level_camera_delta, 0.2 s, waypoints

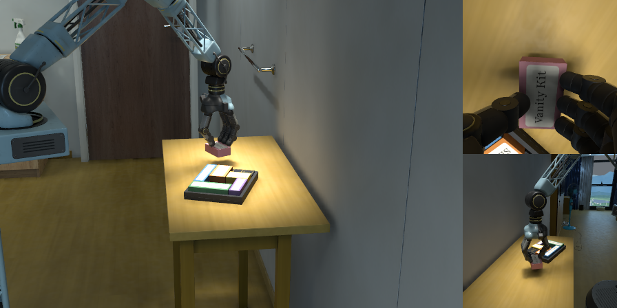R -52 682 2240, 1 100 0, 84 -1 54, 30, tips 0 -23 176, 30 30 178, 0 30 178, -30 30 178. Camera 780, 0 31 95, 100 0 0

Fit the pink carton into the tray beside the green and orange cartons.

R504496446500483501485t500506498i500498500m500497499r500497499
